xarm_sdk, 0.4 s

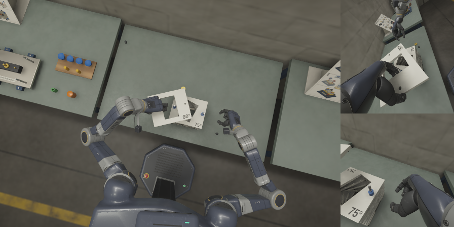R 509 -180 226, 0 43 -90, 100 0 0, 19, tips 15 23 124, 15 70 126, 6 44 74, -10 40 66, -22 39 59. L 451 165 297, 1 -1 -100, -46 89 -1, 56, tips 15 -11 124, 24 -82 125, 6 -82 125, -10 -43 56, -22 -42 51. Base. Camera 344 69 1278, 11 2 -99, 25 -97 0
right.set_servo_cartesian([509.1, -179.9, 225.6, -179.8, -25.4, 89.8])
right.set_gripper_position(171)
right.move_thumb(14.8, 22.7, 123.9)
right.move_index(15.5, 70.3, 125.7)
right.move_middle(6.1, 43.8, 74.2)
right.move_ring(-10.0, 39.9, 66.5)
right.move_little(-21.6, 38.7, 59.4)
left.set_servo_cartesian([451.2, 165.0, 296.6, -179.2, -0.1, -152.8])
left.set_gripper_position(495)
left.move_thumb(15.4, -11.2, 124.3)
left.move_index(23.6, -82.2, 125.4)
left.move_middle(5.8, -82.1, 125.2)
left.move_ring(-10.0, -43.1, 56.0)
left.move_little(-21.7, -41.6, 51.3)
base.move(0.0, 0.0, 0.0)

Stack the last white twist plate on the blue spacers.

right.set_servo_cartesian([508.8, -180.0, 225.8, -179.9, -25.4, 89.8])
right.set_gripper_position(169)
right.move_thumb(15.0, 22.7, 123.9)
right.move_index(15.7, 69.4, 125.9)
right.move_middle(6.0, 43.9, 74.4)
right.move_ring(-10.0, 39.9, 66.4)
right.move_little(-21.4, 38.6, 59.3)
left.set_servo_cartesian([440.6, 119.5, 297.8, -179.0, -0.2, -159.8])
left.set_gripper_position(362)
left.move_thumb(17.3, -43.6, 117.3)
left.move_index(22.6, -65.3, 123.4)
left.move_middle(5.3, -64.5, 120.9)
left.move_ring(-10.4, -42.6, 56.1)
left.move_little(-21.1, -40.7, 52.2)
